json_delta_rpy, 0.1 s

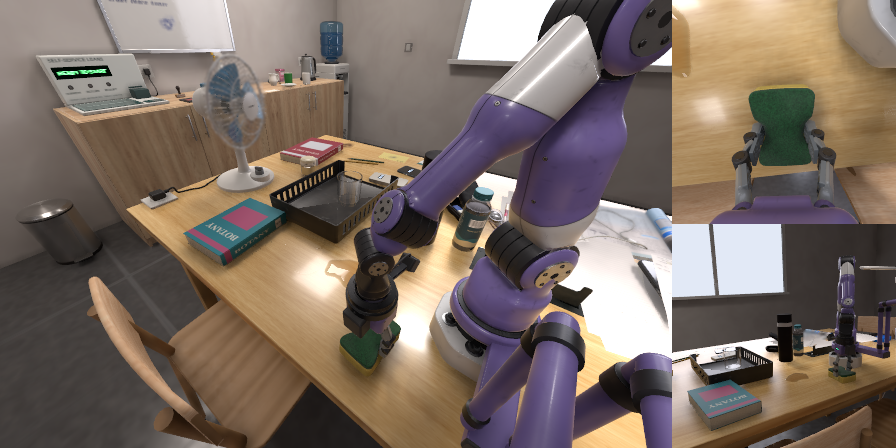R 142 123 27, -1 -10 -99, -99 10 0, 47. Camera 53 331 422, 49 -64 -59, -79 -61 0

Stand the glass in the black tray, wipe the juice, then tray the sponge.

{"arm": {"position": {"x": 0.0, "y": 0.0, "z": 5.9}, "grip": 0.54}}
